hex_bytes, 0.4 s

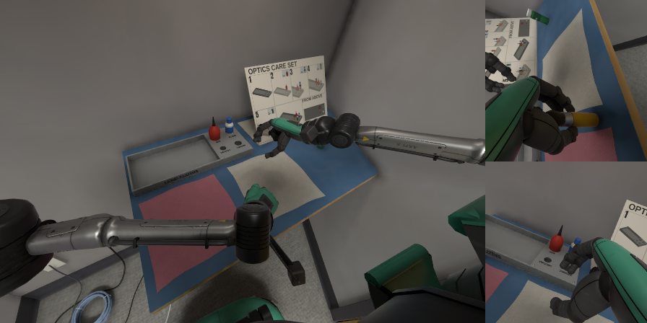R 78 354 413, -48 87 7, -49 -33 81, 45, tips 15 17 124, 23 77 126, 6 76 126, -9 40 66, -21 39 59. L 43 436 234, -31 91 29, -65 1 -76, 14, tips 15 -32 123, 24 -64 125, 6 -58 123, -10 -41 61, -21 -40 56. Base. Head -23 40. Camera 493, 3 71 70, 100 -4 0

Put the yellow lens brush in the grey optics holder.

8008008008008008008838008008008008008008008008008008008008008008007C37F6799800800800FFF7FE7EF8017FF82E7F68008008008027F17DB7FB8067DB800800800800800
